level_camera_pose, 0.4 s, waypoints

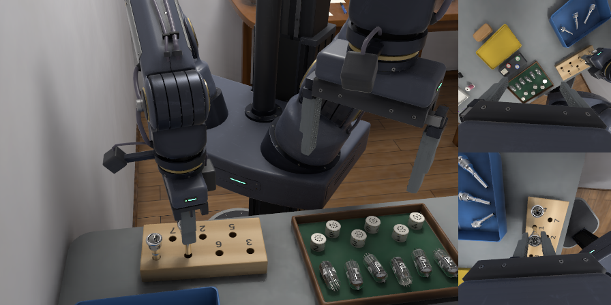R -67 514 506, 0 100 0, -28 0 96, 25. L 142 309 407, 0 100 0, -83 0 55, 110. Camera 605, 0 59 81, 100 0 0
R483629377500600500472500596025 L535577352500600500417500555110

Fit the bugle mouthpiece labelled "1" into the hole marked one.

R483633376500600500472500596012
